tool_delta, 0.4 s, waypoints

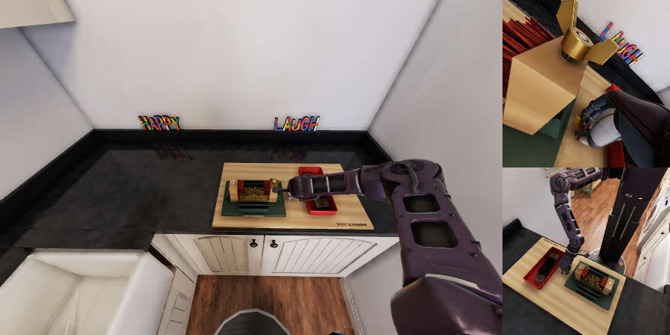R 168 598 438, 0 100 0, 23 0 97, 10, tips 12 27 104, 20 51 106, 5 50 105, -8 34 54, -18 33 48. Camera 623, 0 70 72, 100 0 0

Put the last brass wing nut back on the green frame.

R503500440500500503490t501510497i499493498m500496498r500500497l501501497
